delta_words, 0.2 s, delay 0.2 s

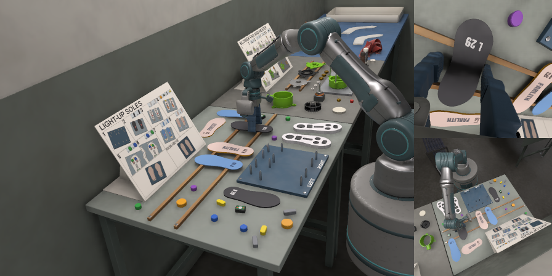R 115 769 1530, -7 99 -15, -39 -17 -91, 73. Base. Camera 1594, -5 46 89, 99 10 0

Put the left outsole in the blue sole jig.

R right 0 tipaway 0 close 16 B500500500
